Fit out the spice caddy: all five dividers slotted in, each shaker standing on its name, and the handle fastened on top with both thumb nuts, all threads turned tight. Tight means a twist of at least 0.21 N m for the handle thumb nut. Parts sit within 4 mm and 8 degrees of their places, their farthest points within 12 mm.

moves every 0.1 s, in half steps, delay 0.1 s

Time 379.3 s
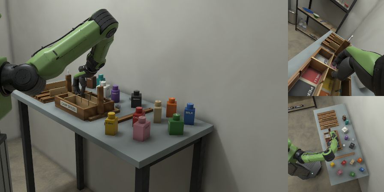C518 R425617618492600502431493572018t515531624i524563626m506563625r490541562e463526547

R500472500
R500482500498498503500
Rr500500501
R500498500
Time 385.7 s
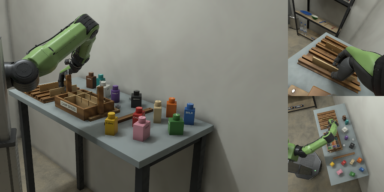C518 R397623652489599488430500571021t515529624i523564626m506565626r490540566e440533586

Rt500504500i500495500m500495500
Rt500505500i500494500
Ri500494500m500494500
Rt500504500i500493499m500494499
Rt500504500i500494499m500494499
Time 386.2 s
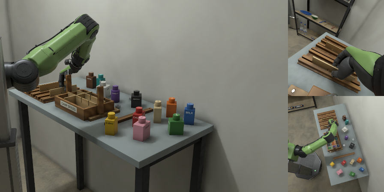C518 R397623652489599488430500571011t515533624i524559626m506560626r490540566e440534586

Ri500494500m500495500
Rt500504500i500496500m500496500
Rt499500500i500496500m500496500
Rt500506498i499497499m500498499
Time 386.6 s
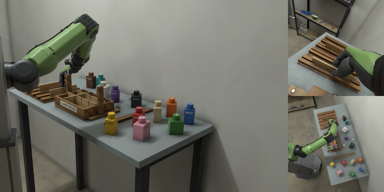C518 R397623652489599488430500571002t515536624i524553626m506554625r490540566e440533586

Rt501513495i498495497m500496497r500500497
Rt502520492i498493496m499494496
Rt502518493r500500497
Ri498491497m499492497r500500497
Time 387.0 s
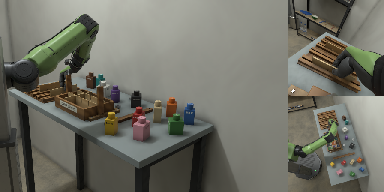C518 R397623652489599488430500571000t515538624i523553625m506553625r490540564e440533586

Rt502516494m500492496
Ri498491496r500500497
R500498500i498491496r500501497
R500488500499498502500
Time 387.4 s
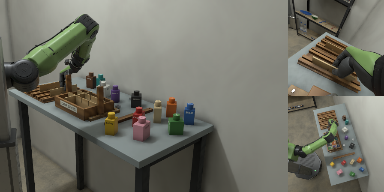C518 R397623652489599488430500571000t515538624i524552625m506553625r490540561e440534586

R500474500498498503500t502517494r500501497
R500462500497496505500
R500458500497496505500
R500460500495496504500r500501499
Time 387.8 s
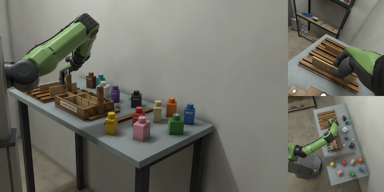C518 R397618652487598487429500570000t515538624i524552625m506553625r490542557e441532585

R500466500
R500478500499498502500
hold
hold
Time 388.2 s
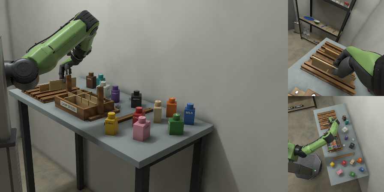C518 R397611652485598485427499569000t515539624i524552625m506553625r490543556e440529584

hold
R500486500
R497470498499498502500
R487454490499490502500
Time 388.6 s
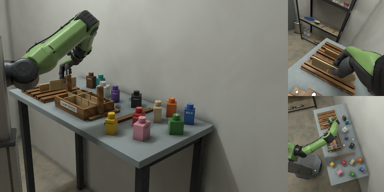C518 R398611652484598485427499569000t515539624i524552625m506553625r490543556e441529583

R477446480501484503500
R468450467502478501500
R466460459504478500500
R471476462503480499500
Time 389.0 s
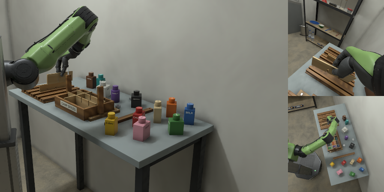C518 R394601648485598484421498561000t515539624i524552625m506553625r490543556e439524581

R479486472502486501500
R488496484500492500500
hold
R501500498
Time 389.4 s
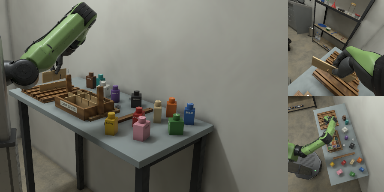C518 R389597642487598484415497552000t515539624i524552625m506553625r490543556e439521578

hold
R500498500
R500490500e501492498
R500476500e501476498
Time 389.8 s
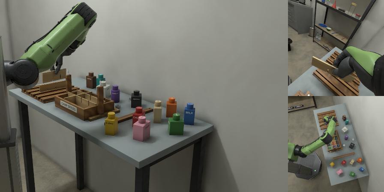C518 R389598642487598484415497552000t515539624i524552625m506553625r490543556e439521578

R500458500e501460498
R500446500e499452497
R498446499e499452497
R498450499e501454498
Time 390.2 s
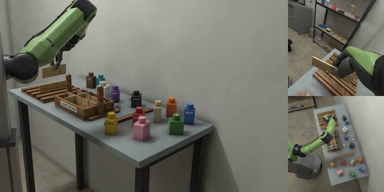C518 R389590642487598484415497552000t515539624i524552625m506553625r490543556e439514578

R500456500e501456498
R500460500e502458501
R501460498e502458501
R499462497e502458501
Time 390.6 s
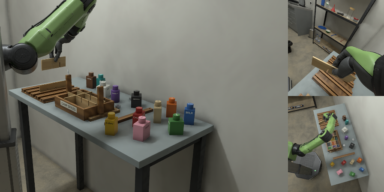C518 R389580642487598484415497552000t515539624i524552625m506553625r490543556e439505578

R500474500e502468504
hold
hold
hold
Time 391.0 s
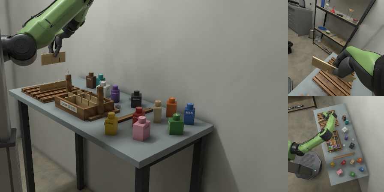C518 R389575642487598484415497552000t515539624i524552625m506553625r490543556e439499578

hold
R498498499
B500500497
Rt503517493r500501499 B500500486
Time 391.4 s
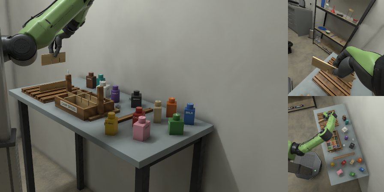C518 R389575642487598484415497552000t515539624i524552625m506553625r490543556e439499578

B500500469
R503498499 B500500451
B500500439
B500500431
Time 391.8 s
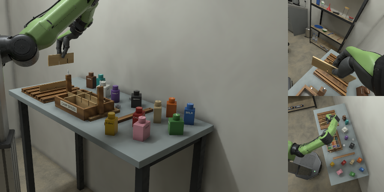C518 R403575639485598485420497560000t516539624i524552625m506553625r490544555e445499572

R501500498 B500500429
R500500500 B500500431
B500500439
B500500451
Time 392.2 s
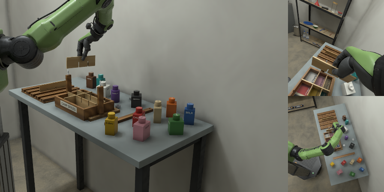C518 R431575627482598488434497575000t516539624i524552625m506553625r490544555e458499553

B500500468
B500500485
R495500501
hold
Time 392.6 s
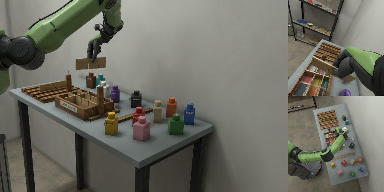C518 R441575620481598490440497580000t516539624i524552625m506553625r490544555e463499542

hold
hold
hold
R500498500
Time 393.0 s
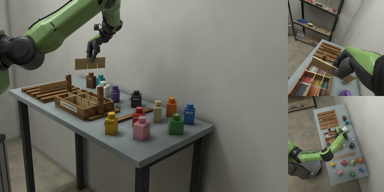C518 R440575621482598490440497580000t516539624i524552625m506553625r490544555e463499543

R500492500e500492500
R500488500e500488500
R498490499
hold
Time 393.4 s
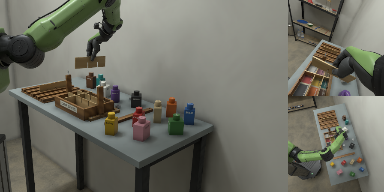C518 R440573621482598490440497580000t516539624i524552625m506553625r490544555e463498543

Rt503517494i497490496m499494497
hold
hold
R494512494500498500500
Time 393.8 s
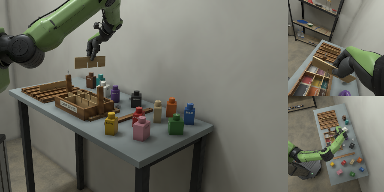C518 R440573621482598490440497580000t515539624i523553625m506553625r490544555e463497543

R488528488501494498500
R481550482501490498500
R476568474501488498500
R473584468501488498500
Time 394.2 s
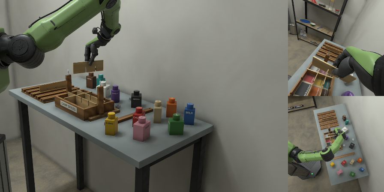C518 R437581618483598489436497577000t515539624i523553625m506553625r490544555e464499543

R473590463502488497500
R480584467502490497500
R488572472502496497500
R497556482502500497500
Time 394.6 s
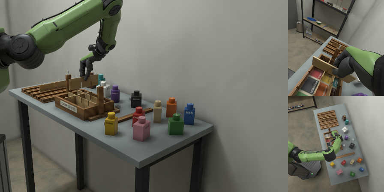C518 R433598611486598489430498572000t515539624i523553625m506553625r490544555e467505546

R500542488
R501522494
hold
hold
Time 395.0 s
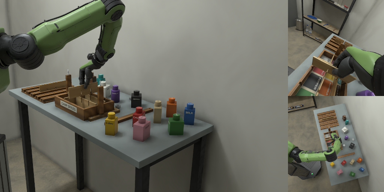C518 R433606609487599490430498572000t515539624i523553625m506553625r490544555e469510547

Rt502516494
hold
hold
R502492501500498500500
R502484501501496503500
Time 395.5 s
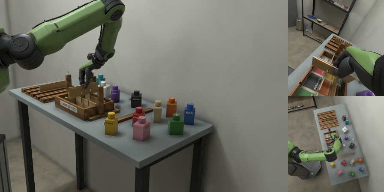C518 R433606609487599490430498572000t515539624i523553625m506553625r490544555e469510547

hold
R500494500500498500500
R500500500
hold
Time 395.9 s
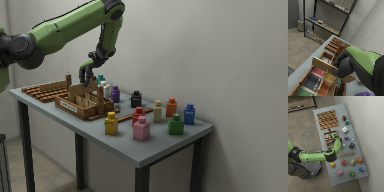C518 R433603609486599490429497570000t515539624i523553625m506553625r490544555e469509546

hold
hold
R501502498500502500500
R501504498
hold
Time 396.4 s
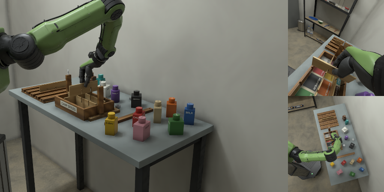C518 R433604609486599490429497570000t515539624i523553625m506553625r490544555e469509546

R498502499
hold
hold
hold
R499494502501500503500
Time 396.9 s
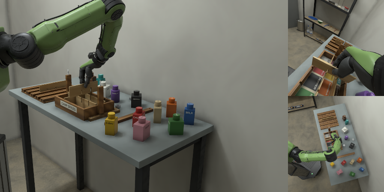C518 R433604609486599490429497571000t515539624i523553625m506553625r490544555e470509547

R498490503
hold
hold
hold
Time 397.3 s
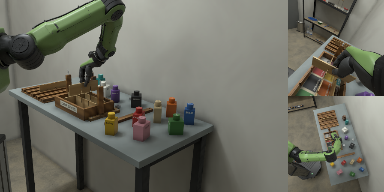C518 R433603609485598490429496571000t515539624i523553625m506553625r490544555e470509546

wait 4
R500500500
hold
hold
R500502500498500499500
R497502501498500496500
R497504501496500495500
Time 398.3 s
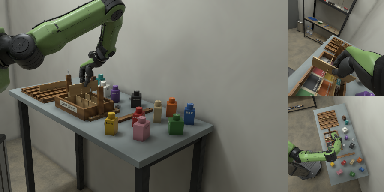C518 R433603609486598490429497571000t515539624i523553625m506553625r490544555e470509546

hold
R499502502t501516494
hold
R500500500498500499500
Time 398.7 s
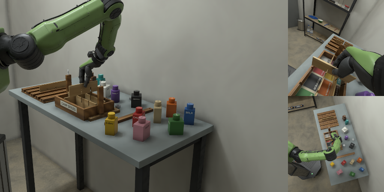C518 R433604609488599488429500571000t515539624i523553625m506553625r490544555e468508548

hold
hold
hold
R500510500e501510498
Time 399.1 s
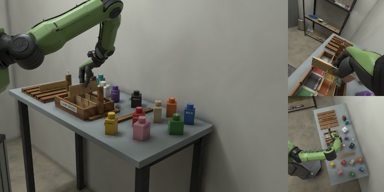C518 R433604609488598487429501571000t515539624i523552625m506553625r490544555e468508548

R500524500e501524498
R500536500e501536498
R499534502e501534498
R499522502
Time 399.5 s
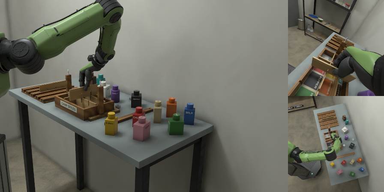C518 R433609609488598487429500571000t515539624i523552625m506553625r490544555e468512548

hold
hold
hold
hold
hold
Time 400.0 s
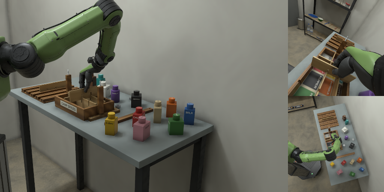C518 R433611610488598487429500571000t515539624i523552625m506553625r490544555e467515548

R499498497e503496499
R499486497e503482499
R499474497e503472499
R498468499e501470498
R497478498e501480498
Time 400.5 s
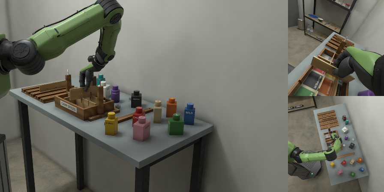C518 R433608610488598487429500571000t514539624i523552625m506553625r490544555e468512548

hold
hold
hold
hold
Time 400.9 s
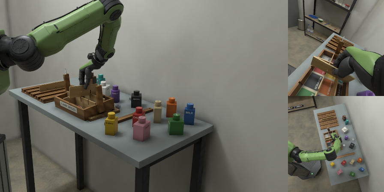C518 R433606609488598487429500571000t514539624i523552625m506553625r490544555e468510548

R496496500507502500500
R491496499511502502500
R488498497515502502500
R484500495517502503500
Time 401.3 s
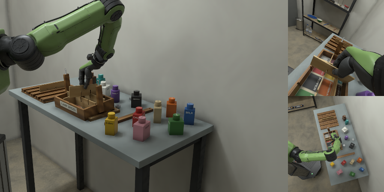C518 R432606610487599491430497572000t514539624i523552625m506553625r490544555e469510547

R484498495517502503500
R484498495513502501500
R490498497509502501500t503516494
hold
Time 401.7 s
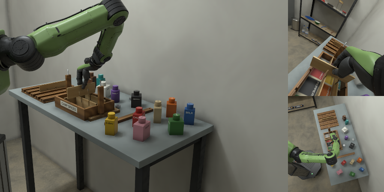C518 R430606609486599502431488572000t514539624i523552625m506553625r490544555e473514542

R500500500
hold
hold
hold
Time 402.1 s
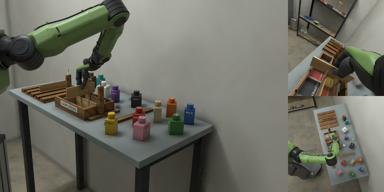C518 R429606609486599504432487572000t514539624i523552625m506553625r490544555e474514541

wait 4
R499492502499498502500
R498482503498496503500
R500474504497494505500
R502474504495494504500
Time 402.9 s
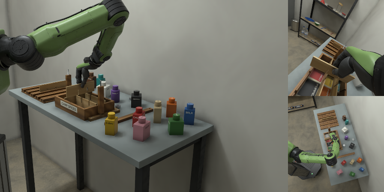C518 R429604610484599503431487571000t514539624i523552625m506553625r490544555e474513541

R507486504t504516494
R510498506500500500500
R509504505501502498500
hold
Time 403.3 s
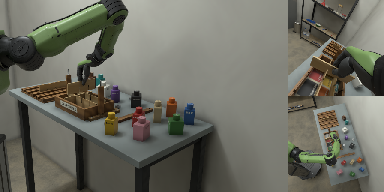C518 R431601611483599501430487570000t515539624i523552625m506553625r490544555e473512540

hold
hold
R498494499e501496498
R500484500e501484498
R500470500e501470498
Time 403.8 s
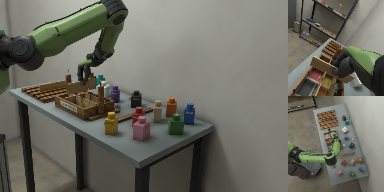C518 R431601611483599502430487570000t515539624i523552625m506553625r490544555e473512541

R500466500e501466498
R499474497e503474499
Re503490499
R500500500
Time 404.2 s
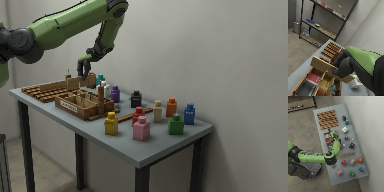C518 R431595610483599502430487570000t515539624i523552625m506553625r490544555e473506541

hold
hold
hold
R503508499
R507518500502502501500
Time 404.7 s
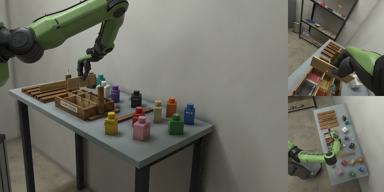C518 R431595611484599502430487570000t515539624i523552625m506553625r490544555e473506541

R511530497503504499500
R510536494501504498500
R506534490501504498500
R502526492
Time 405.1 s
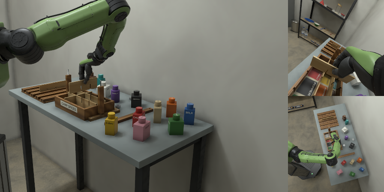C518 R433601610484599503431487571000t515539624i523552625m506553625r490544555e475510540

R500514496501502498500
hold
hold
hold
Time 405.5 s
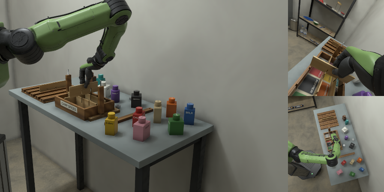C518 R433605609485599504432487572000t515539624i523552625m506553625r490544555e476512540

hold
R501502498
R501504498499500497500
hold
hold
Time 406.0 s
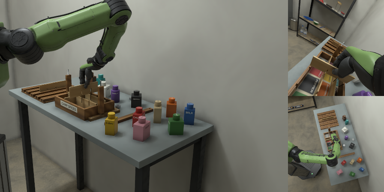C518 R433605609485599504432487573000t515539624i523552625m506553625r490544555e476512540

hold
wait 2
R499496502501500503500
R499492502
hold
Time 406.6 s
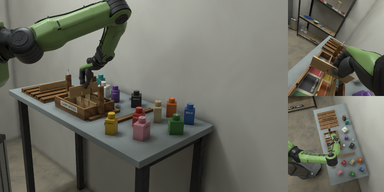C518 R433605609485599504432487572000t515539624i523552625m506553625r490544555e476512540

R500496500
hold
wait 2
R500504500e501508498
R500516500e501520498
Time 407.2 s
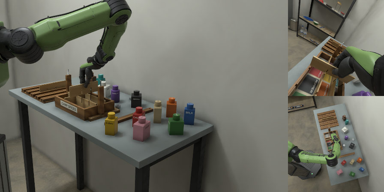C518 R433604609485599504432487572000t515539624i523552625m506553625r490544555e476512540

R500530500e501532498
R499536502e500538500
R499528502e500530500
hold
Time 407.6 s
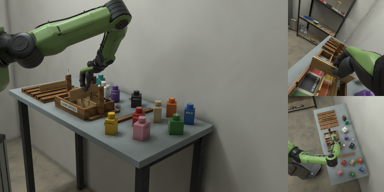C518 R433609609485599504432487572000t515539624i523552625m506553625r490544555e476517540

hold
hold
hold
R499502502493498496500
